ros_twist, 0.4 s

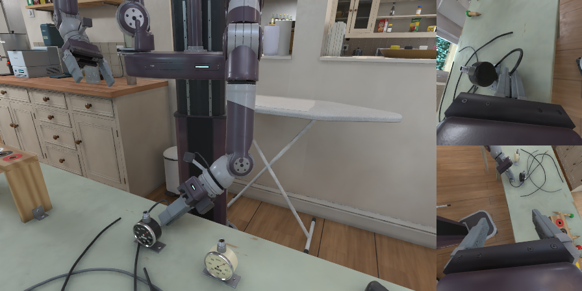R 257 -235 319, 41 55 -73, 90 -36 23, 94. L 488 48 26, 32 -74 -59, -72 21 -66, 7. Base. Camera 959 248 418, -92 -14 -38, -15 99 0

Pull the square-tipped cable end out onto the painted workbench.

right_twist: {linear: {x: 0.000, y: 0.000, z: 0.000}, angular: {x: 0.00, y: 0.00, z: 0.00}}
right_gripper: {position: 0.094}
left_twist: {linear: {x: -0.001, y: -0.001, z: 0.000}, angular: {x: 0.00, y: 0.00, z: 0.00}}
left_gripper: {position: 0.022}
cmd_vel: {linear: {x: 0.000, y: 0.000}, angular: {z: 0.000}}
